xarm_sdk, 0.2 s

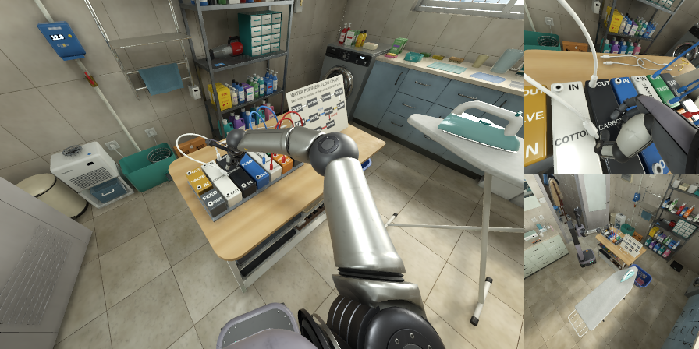R 642 -51 864, -6 43 -90, 82 -49 -29, 14, tips 15 21 91, 14 58 92, 5 36 62, -8 34 55. Base. Head -18 48. Camera 127 -25 1374, 64 -21 -74, -31 -95 0
arm.set_servo_cartesian([641.8, -50.6, 863.7, -162.1, -19.1, 53.5])
arm.set_gripper_position(143)
arm.move_thumb(14.6, 21.1, 90.6)
arm.move_index(14.2, 58.2, 91.6)
arm.move_middle(5.4, 36.2, 62.0)
arm.move_ring(-8.2, 33.9, 55.1)
base.move(0.0, 0.0, 0.0)
head.move(-18.0, 47.9)

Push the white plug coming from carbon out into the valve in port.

arm.set_servo_cartesian([637.7, -50.7, 860.1, -161.6, -18.3, 53.2])
arm.set_gripper_position(145)
arm.move_thumb(14.4, 20.9, 90.6)
arm.move_index(14.3, 58.6, 91.6)
arm.move_middle(4.7, 36.1, 62.3)
arm.move_ring(-8.2, 33.9, 54.8)
base.move(0.0, -0.1, 0.0)
head.move(-18.1, 47.9)
